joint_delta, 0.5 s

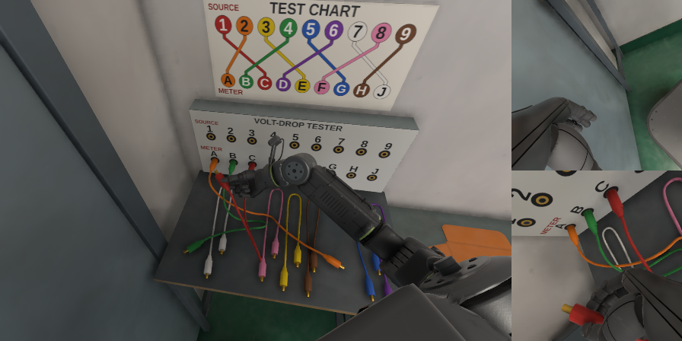R joints 12 34 -15 105 70 -57 113, 532 -144 1085, 33 94 0, 38 -14 -91, 13, tips 13 27 104, 20 53 105, 4 54 105, -8 36 47, -18 35 43. L joints -52 5 0 115 0 -46 0, 123 222 793, -34 7 -94, -94 4 34, 81, tips 13 10 103, 18 -89 104, 3 -90 105, -11 -90 102, -24 -88 86. Torso joints 903. Base. Head -26 47. Camera 123 -36 1573, 61 -30 -73, -43 -90 0

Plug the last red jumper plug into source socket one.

R555331511479185465953487t503523490i498489496m500488494r499500500l501499501 Lt500500500 B500500500
